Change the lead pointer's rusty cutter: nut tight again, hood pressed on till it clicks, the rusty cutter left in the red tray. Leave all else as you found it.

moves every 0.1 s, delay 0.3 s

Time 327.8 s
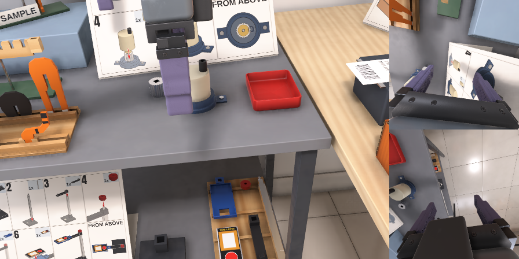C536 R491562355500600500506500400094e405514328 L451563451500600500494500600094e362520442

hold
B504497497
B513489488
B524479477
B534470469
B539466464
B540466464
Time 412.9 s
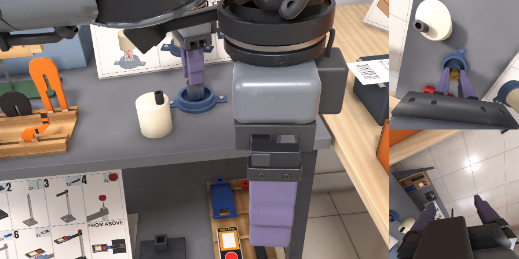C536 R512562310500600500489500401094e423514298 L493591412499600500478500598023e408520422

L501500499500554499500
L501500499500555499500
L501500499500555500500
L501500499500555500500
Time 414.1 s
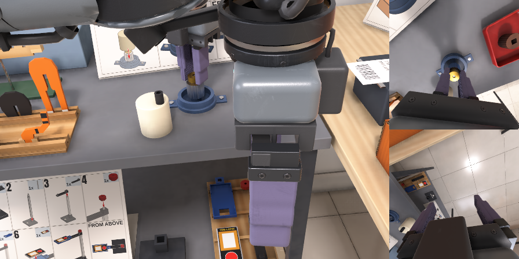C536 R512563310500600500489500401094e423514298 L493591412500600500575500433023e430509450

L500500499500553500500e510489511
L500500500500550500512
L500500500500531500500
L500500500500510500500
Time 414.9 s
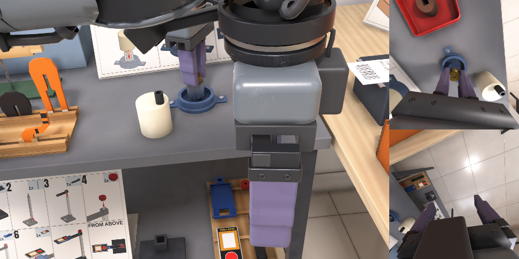C536 R512562310500600500489500401094e423514298 L493591412500600500454500411023e439500459

hold
L500500500500477500500
L500500500500454500500
L499501500499446500500e486513489
L500500500500446500500
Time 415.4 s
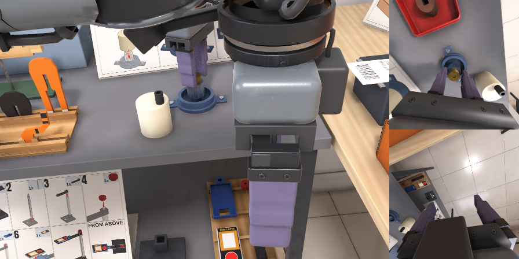C536 R512562310500600500489500401094e423514298 L493591412500600500459500409035e439500459

L499500500500446500500
L501500500500446500500e486514484
L500500500500446500500
L499500499501446500500
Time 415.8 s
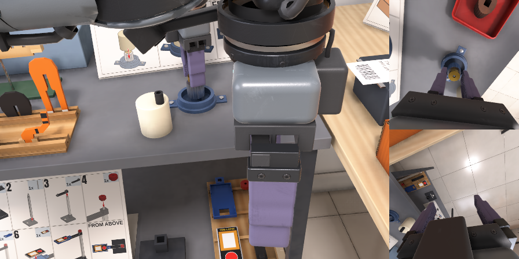C536 R512562310500600500489500401094e423514298 L493591412500600500539500408035e434505455

L500500500501446500500
L501500500500446500500e485513476
L500501500500446500500
L499501500500447500500
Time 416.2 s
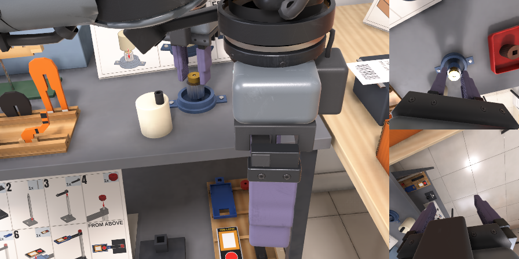C536 R512562310500600500489500401094e423514298 L493591412500600500595500467035e427511447

L500500500500447500500
L500500500500446500500
L500500500501446500500
L500500500501447500500
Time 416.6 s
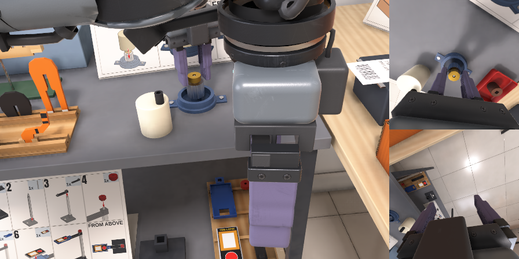C536 R512562310500600500489500401094e423514298 L493591412500600500592500539035e420516437

L501500500500447500500
L500499500500447500500
L500499499501447499500
L500500500501446499500
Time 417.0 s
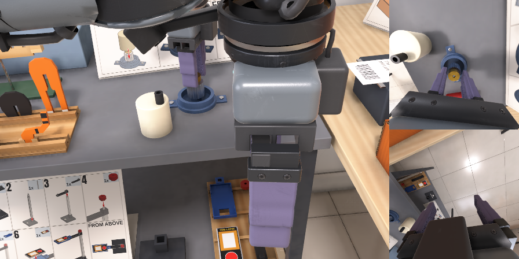C536 R512562310500600500489500401094e423514298 L493591412499600500522500597035e412519426

L501500500500447500500
L500500500500447500500
L500500500501446500500
L500500500501447500500
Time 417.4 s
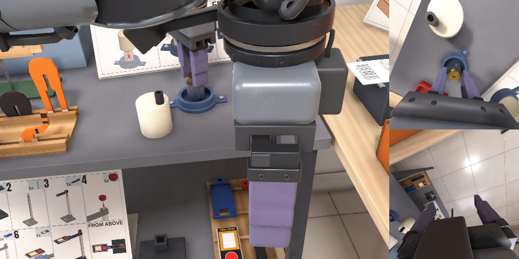C536 R512562310500600500489500401094e423514298 L493591412500600500442500582035e407520420

L501500500500447499500
L500500500500447499500
L500500500501446500500
L500500500501446500500
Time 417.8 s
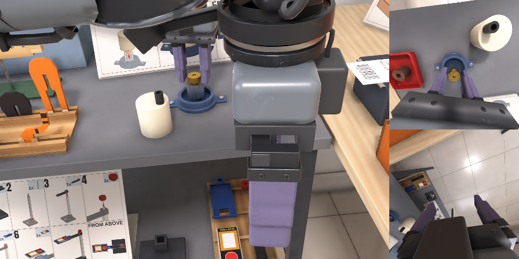C536 R512562310500600500489500401094e423514298 L493591412500600500401500512035e405521417

L501500500500446500500
L500500500500451500500
L500500500501470500500e502500499
hold
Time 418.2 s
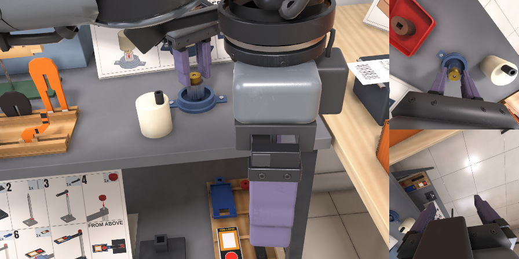C536 R512562310500600500489500401094e423514298 L493591412500600500418500442035e405520413

L499500501500499500500
L500500500500500500465
hold
hold
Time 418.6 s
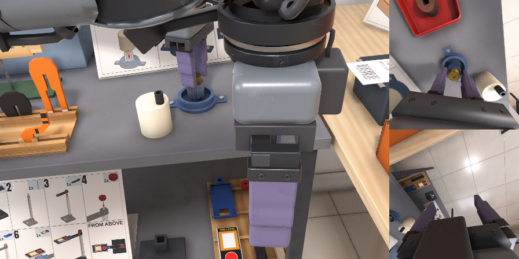C536 R512563310500600500489500401094e423514298 L493591412500600500454500411035e406520412

hold
hold
hold
hold
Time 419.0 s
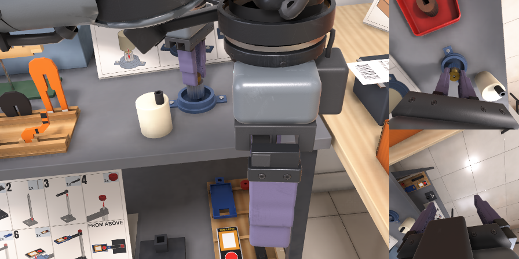C536 R512562310500600500489500401094e423514298 L493591412500600500454500411023e406520412

hold
L500500500500523500500
L500500500500546500500
L500500501500552500500
L500500501500552500500
L500500501500553500500
L500500501500553500500
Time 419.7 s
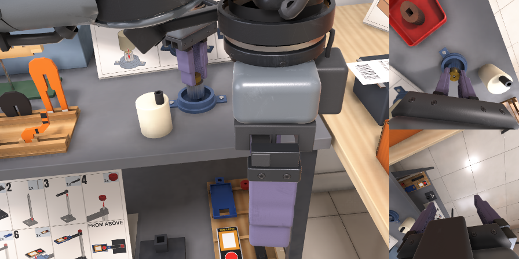C536 R512562310500600500489500401094e423514298 L493591412500600500427500432023e405520413

L500500501500553500500
L501500500500552500500
L501500500501552500500
L501500500501553500500
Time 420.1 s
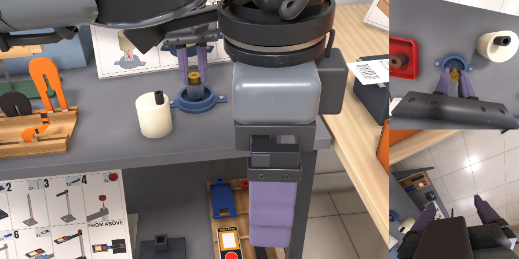C536 R512562310500600500489500401094e423514298 L493591412500600500400500496023e404521416

L501500500500553500500e509499512
L501500500500553500500
L501500500500553500500
L501500500500553500500
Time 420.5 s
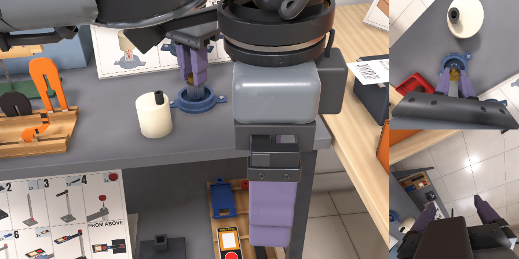C536 R512562310500600500489500401094e423514298 L493591412500600500428500569023e405520419

L501500500500553500500
L501500500500553500500
L501500500500553499500
L501500499500553499500
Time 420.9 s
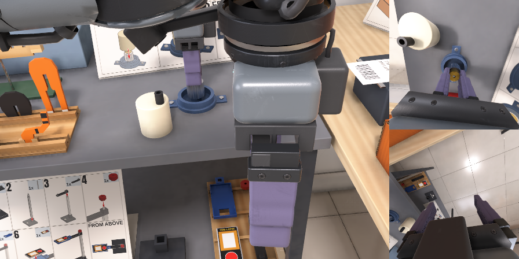C536 R512562310500600500489500401094e423514298 L493591412500600500511500599023e410520424

L501500499500552500500
L501500499500552500500
L501500499500553499500
L501500499500553499500
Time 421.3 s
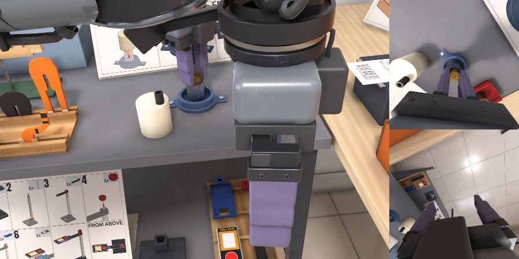C536 R512562310500600500489500401094e423514298 L493591412500600500580500560023e417518432

L501500499500553499500
L500500499500553500500
L500500499500552500500
L500500499500552499500
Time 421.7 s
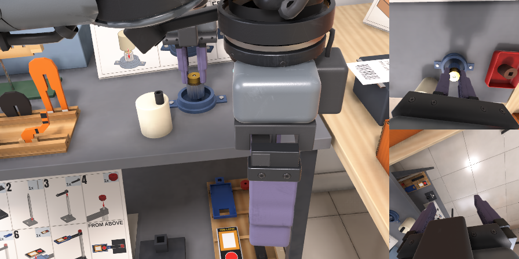C536 R512563311500600500489500401094e423514298 L493592412500600500599500484023e425513444

L500500499500552499500e511489514
L500500499500552500500
L500500499500552500500
L500500500500552500500
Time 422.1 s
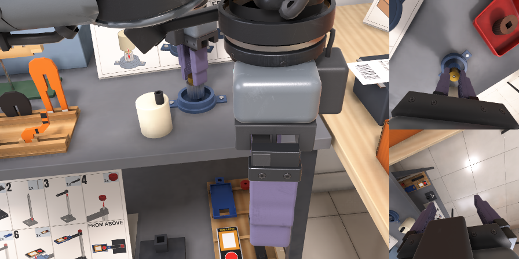C536 R512562310500600500489500401094e423514298 L493592412500600500564500423023e432506453

L500500500500553500500
L500500500500549500500e509490507
L500500500500530500500
L500500500500511500500
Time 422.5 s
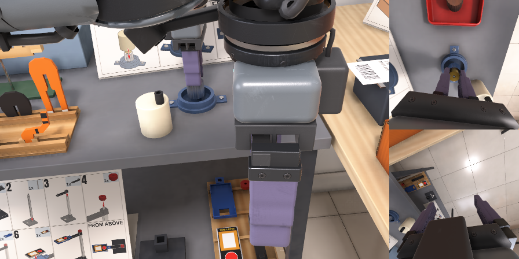C536 R512562310500600500489500401094e423514298 L493592412500600500479500402023e438501458

hold
hold
L500500500500502500517
hold
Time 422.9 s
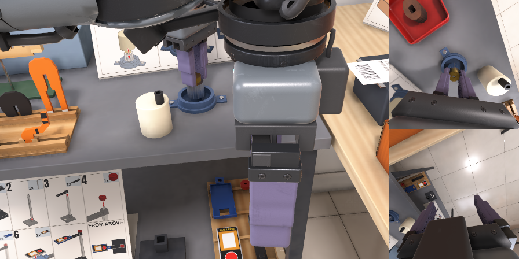C536 R512562310500600500489500401094e423514298 L493592412500600500438500422023e441498460

hold
hold
hold
hold
L500494500500499500500
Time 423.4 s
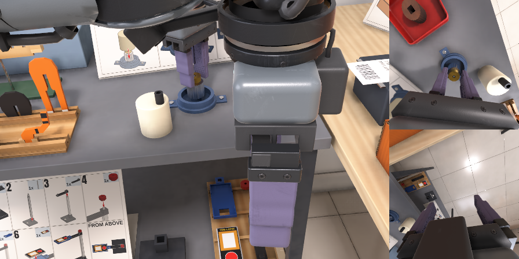C536 R512562310500600500489500401094e423514298 L493592412500600500437500422039e441498460

L499483499500496500500
L493477491500491500540
L481480478500486500500e501499501
L472487467500483500500e506497499
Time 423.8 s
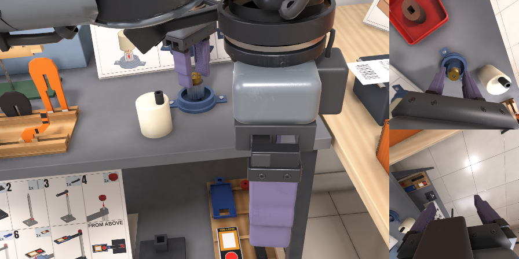C536 R512562310500600500489500401094e423514298 L493591412500600500437500422040e441498460

L470494464500482500500e510497496
L473499468500481501500e512497494
L479500476500481501500e512497494
L487500484500486501500e510496497
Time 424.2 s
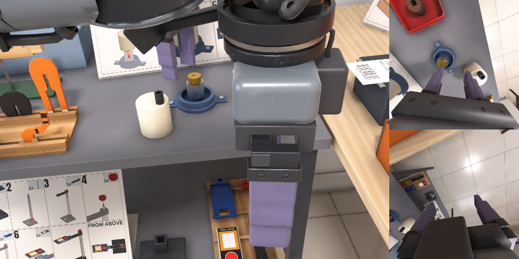C536 R512563310500600500489500401094e423514298 L487583405501600500451500413049e442497461

L493500492500493500500e507497498
L497500496e503498500
L499500499
hold
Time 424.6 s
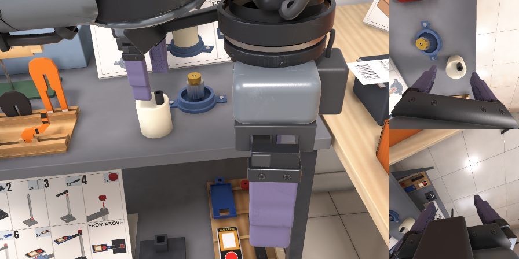C536 R512562310500600500489500401094e423514298 L476582393500600500478500402080e446496458

L500500500
hold
L500505500500496501500
L500514501500489500500
L500523501500485500500
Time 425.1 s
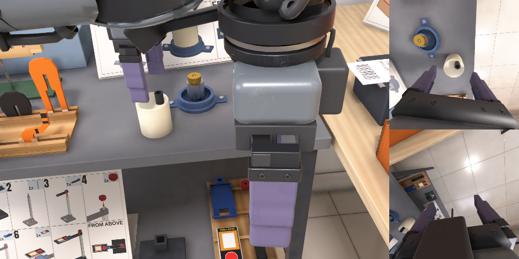C536 R512562310500600500489500401094e423514298 L475582392501600500480500402080e447495458

L500529501500484500500
L501528500499485500500
L500522500499488500500
L500514501500492499500
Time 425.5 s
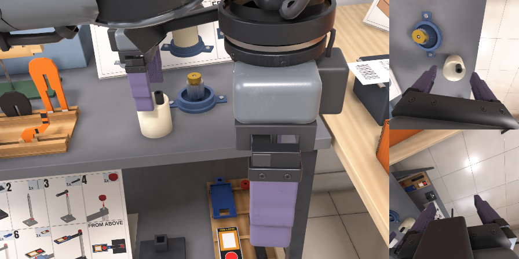C536 R512562310500600500489500401094e423514298 L475586392500600500491500400080e445497457

L500505500500496499500
hold
L500500500
L500500501500500500460
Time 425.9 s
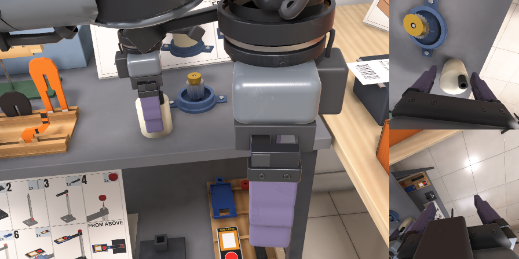C536 R512562310500600500489500401094e423514298 L475598392500600500513500401080e442500455

L500500500500500500460
L500500500500500500460
L500500500
hold
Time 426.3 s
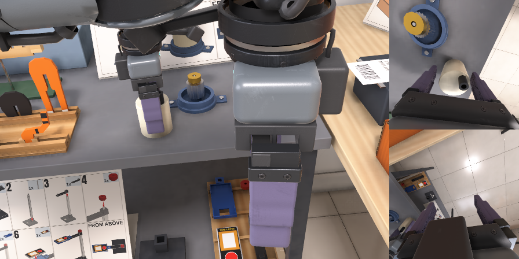C536 R512562310500600500489500401094e423514298 L475598392500600500514500401080e442500455

L500500500500500500460
L500500500500500500460
L500500500500500500490
L500500500500500500490
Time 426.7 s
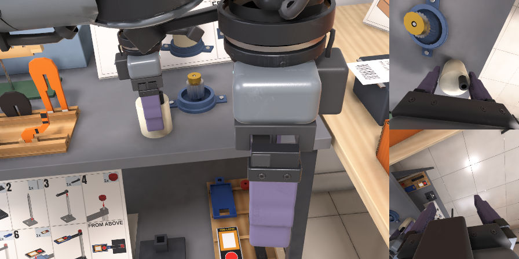C536 R512562310500600500489500401094e423514298 L475598392500600500514500401059e442500455

L500500500500500500490
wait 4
L500488500500497500500
L501474501500492500500
L505463506500489500500
L511459513500487501500e514482512
L522468524501485501500e523471518
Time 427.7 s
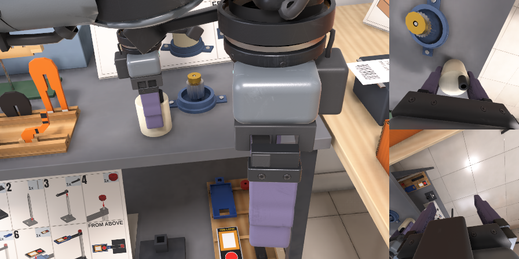C536 R512562310500600500489500401094e423514298 L475596392500600500516500401057e442500456

L531481534501485501500e521468520
L533495538500485501500e511477517
L530507536500485500500e502489510
L518519522500485499500e498501501
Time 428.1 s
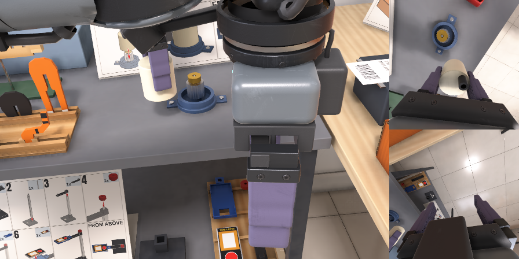C536 R512562310500600500489500401094e423514298 L480580398501600500535500406057e447492462

L507528508500485499500
L501528501500488500500
L500522499500490500500
L500511500
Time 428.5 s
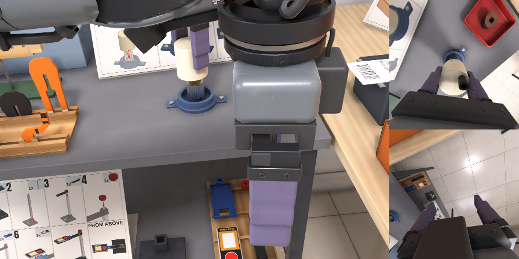C536 R512562311500600500489500401094e423514298 L493581411500600500553500416057e450487466

L500503500
hold
hold
L500501499
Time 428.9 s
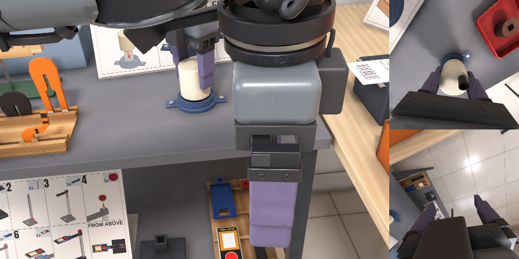C536 R512562310500600500489500401094e423514298 L493592412500600500568500426057e449491462

L500502499
L500504500
L500506500
L500506500
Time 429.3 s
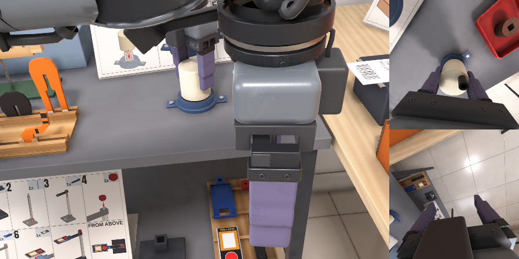C536 R512562310500600500489500401094e423514298 L493592412500600500567500426057e449491462

L499506500501499500500
hold
hold
L500499500
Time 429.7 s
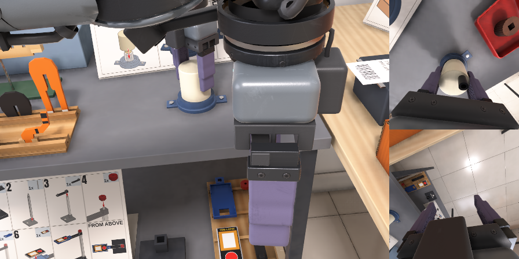C536 R512563311500600500489500401094e423514298 L493593412501600500567499426057e449491462

L500494500
L500495500
L500500501
hold
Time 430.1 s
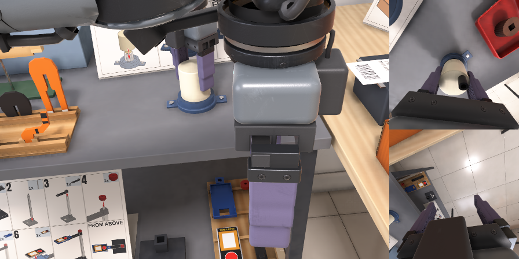C536 R512563310500600500489500401094e423514298 L493592412500600500568500426057e449491462

L500501499
hold
L500500500
hold
